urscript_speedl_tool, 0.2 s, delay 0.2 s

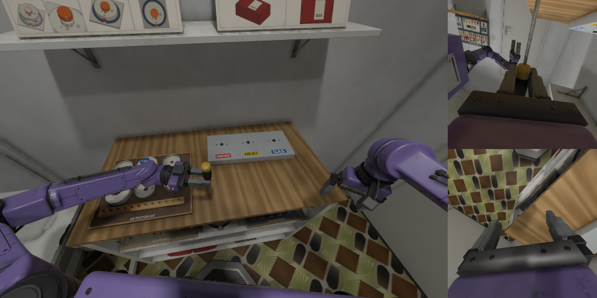R 374 458 202, 0 100 0, -89 0 46, 94. L -56 455 272, 100 6 -7, 7 0 100, 29. Base. Head 4 48. Camera 648, 0 74 67, 100 0 0

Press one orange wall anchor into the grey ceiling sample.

speedl(in_tool([0.000, 0.000, 0.000, 0.00, 0.00, 0.00]), a=5) # right
rq_move(0) # right
speedl(in_tool([0.000, 0.000, 0.000, 0.00, 0.00, 0.00]), a=5) # left
rq_move(255) # left
set_base([0.000, 0.000, 0.58])
set_head([0.00, 0.00])
